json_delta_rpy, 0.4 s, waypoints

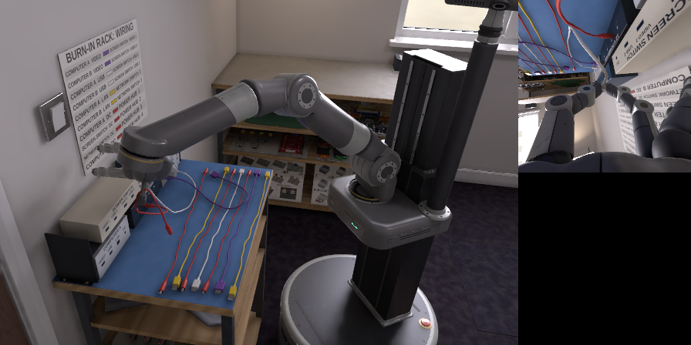R 703 -98 190, -12 -77 -63, 92 -32 21, 2, tips 0 -15 175, 30 127 155, 0 10 178, -30 126 156. Base. Camera 811 856 756, -34 -78 -52, -92 38 3

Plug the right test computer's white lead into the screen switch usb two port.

{"arm": {"position": {"x": 0.6, "y": -5.7, "z": -7.8}, "rotation": {"roll": -12.6, "pitch": 4.1, "yaw": -4.3}, "grip": 0.00, "thumb": {"thumb_x": 0.0, "thumb_y": 35.4, "thumb_z": -21.3}, "index": {"index_x": 0.0, "index_y": -0.2, "index_z": 0.2}, "middle": {"middle_x": 0.0, "middle_y": -50.6, "middle_z": -38.0}}, "base": {"forward": 0.3, "left": 0.0, "turn_left": 0.0}}
